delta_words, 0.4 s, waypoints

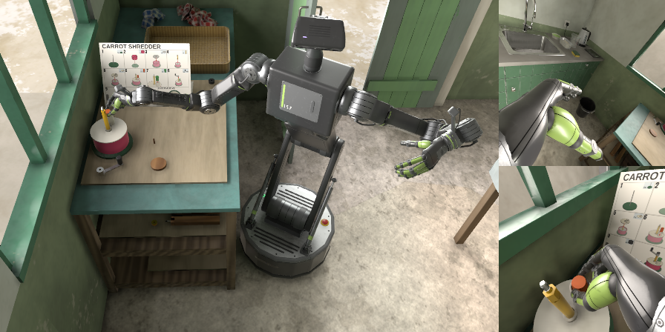R -570 1400 1473, -66 70 -27, -38 0 93, 13, tips 14 27 124, 15 66 125, 6 45 62, -10 43 56, -22 41 51. L 532 1118 998, -81 50 30, 34 -1 94, 96, tips 15 12 123, 21 -106 124, 4 -106 125, -13 -107 122, -28 -104 102. Base. Camera 1575, 2 77 64, 100 -3 0

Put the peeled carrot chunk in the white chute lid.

R up 1 near 1 tipleft 1 open 2t500498500i500502500m500500500r500500500l501499500 L right 0 B500500500
